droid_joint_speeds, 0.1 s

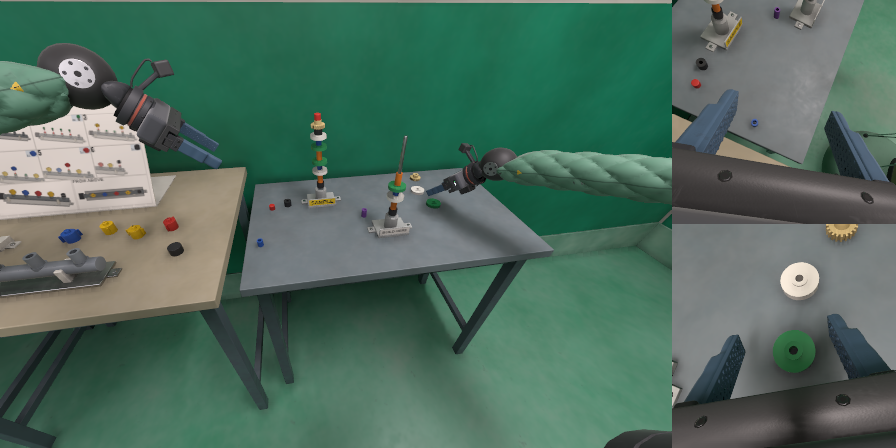R joints 106 74 -120 103 -90 29 1, 831 -496 73, 63 33 -71, 46 -89 0, 76. L joints 105 61 -91 119 -62 54 -22, 688 145 316, 16 -69 -71, -97 -23 0, 80. Torso joints 516. Camera 144 -17 545, 76 -14 -64, -18 -98 0

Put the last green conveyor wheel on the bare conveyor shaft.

[-0.14, -0.07, -0.03, -0.04, -0.19, -0.15, 0.23, 0.34, 0.00, 0.00, 0.00, 0.00, 0.00, 0.00, 0.00, 0.28, -0.001]
